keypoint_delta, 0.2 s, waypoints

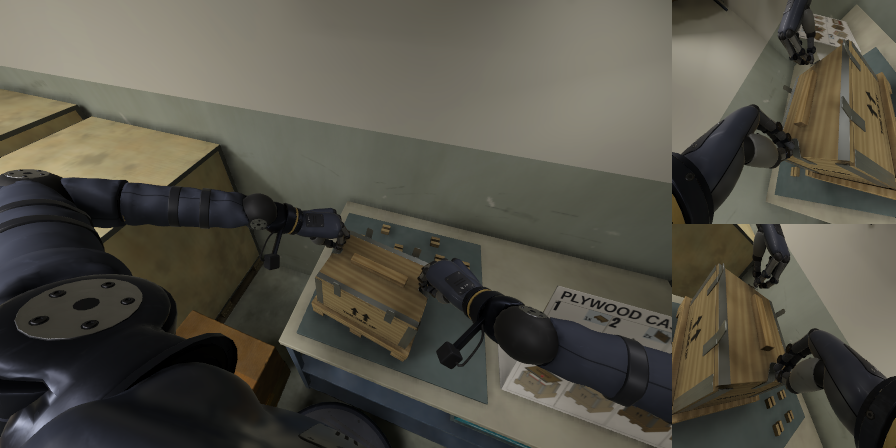R 206 508 268, 5 93 36, -46 -30 83, 0, tips 14 41 124, 23 48 123, 6 50 125, -10 41 60, -21 40 54. L 3 507 383, 29 93 23, -95 30 -2, 0, tips 13 -40 124, 23 -46 124, 6 -51 125, -10 -41 61, -22 -41 55. Base. Camera 735, 0 74 67, 100 0 0

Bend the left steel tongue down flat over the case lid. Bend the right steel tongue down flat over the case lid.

R492520504500500500500499500t502513495i500499499m500493497r500500501l501500500 L507519495501501499501501499t503485494i500501499m499505497r500500500l500500500 B500500500
